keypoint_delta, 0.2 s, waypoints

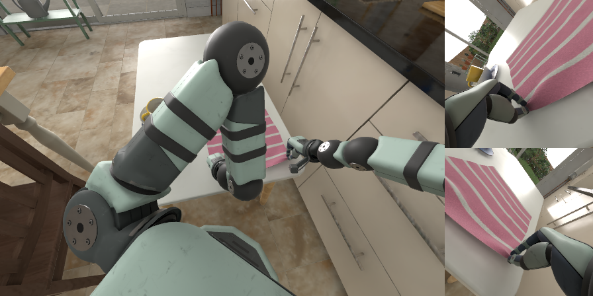R 235 535 315, 0 100 4, -20 -4 98, 0, tips 12 31 105, 14 42 105, 5 38 53, -8 36 47. L -14 563 270, -5 100 3, 39 4 -92, 0, tips 12 -34 104, 16 -44 105, 5 -37 53, -8 -35 48. Camera 1127, 0 84 54, 100 0 0

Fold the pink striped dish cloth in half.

R500500500501500496499500504t503526488i505476487m500500500r500500500 L500496501503501495499501503t503488495i500514494m500499499r500500500
